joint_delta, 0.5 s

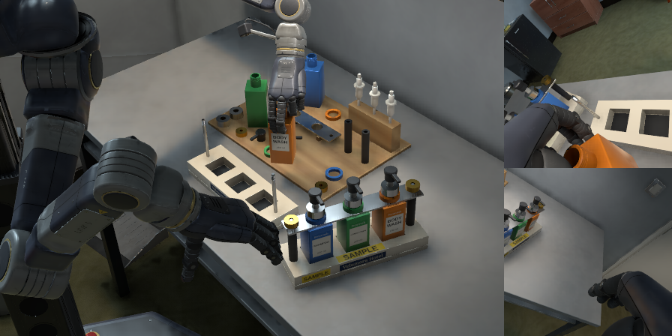R joints 107 57 -40 99 81 -108 -35, 271 -522 384, 0 0 -100, 98 20 0, 96, tips 15 -12 123, 21 106 124, 4 106 125, -13 107 122, -28 104 102. L joints 31 70 -97 67 112 -69 -86, 472 75 168, 0 0 -100, 39 92 0, 44, tips 16 -17 124, 24 -76 125, 6 -77 125, -10 -41 57, -22 -40 52. Torso joints 704. Base. Camera 212 -1287 1160, 10 77 -63, 98 -19 -7

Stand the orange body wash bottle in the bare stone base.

L378510504479513414390485t503471492i499515497m499514496r499499499l500500500 B500500500
